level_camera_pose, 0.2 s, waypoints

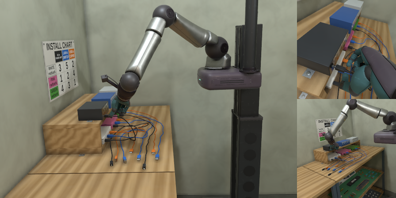R -187 348 1194, -47 88 3, 6 0 100, 9, tips 17 30 106, 18 64 108, 6 44 74, -10 40 66, -21 39 59. Base. Camera 496, -1 22 97, 100 5 0
R453587549453588503506500600009t500500500i500500500m500500500r500500500l500500500 B500500500

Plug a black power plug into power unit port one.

R454587549452588502505500600009
